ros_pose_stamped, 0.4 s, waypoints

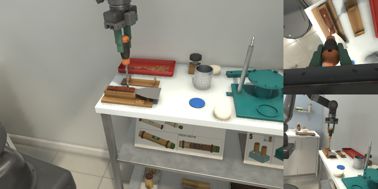R 529 -118 217, 0 0 -100, 98 -19 0, 31. Base. Camera -61 -446 492, 74 34 -58, 39 -92 -5
pose: {position: {x: 0.5293, y: -0.1183, z: 0.2168}, orientation: {x: 0.770, y: 0.638, z: 0.001, w: 0.001}}
gripper: {position: 0.0309}
base: {forward: 0.0000, left: 0.0000, turn_left: 0.000}

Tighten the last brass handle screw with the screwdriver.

pose: {position: {x: 0.5274, y: -0.1170, z: 0.2180}, orientation: {x: 0.976, y: 0.219, z: 0.000, w: 0.001}}
gripper: {position: 0.0214}
base: {forward: -0.0002, left: 0.0000, turn_left: 0.000}
